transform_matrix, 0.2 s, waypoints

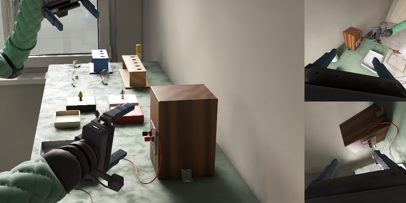R 648 -187 153, 67 74 7, -13 20 -97, 110. L 565 234 336, 50 -73 -46, -86 -46 -21, 110. Base. Camera 548 -1154 537, 16 94 -31, 99 -16 0
right matrix: 0.729 -0.128 0.673 0.648 -0.645 0.202 0.737 -0.187 -0.230 -0.971 0.065 0.153; gripper: 0.110
left matrix: 0.057 -0.864 0.500 0.565 -0.500 -0.458 -0.735 0.234 0.864 -0.208 -0.458 0.336; gripper: 0.110
base: 0.000 0.000 0.000

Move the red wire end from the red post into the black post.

right matrix: 0.697 -0.191 0.691 0.649 -0.668 0.175 0.723 -0.184 -0.259 -0.966 -0.006 0.152; gripper: 0.070
left matrix: 0.058 -0.864 0.500 0.565 -0.501 -0.458 -0.734 0.234 0.864 -0.208 -0.459 0.336
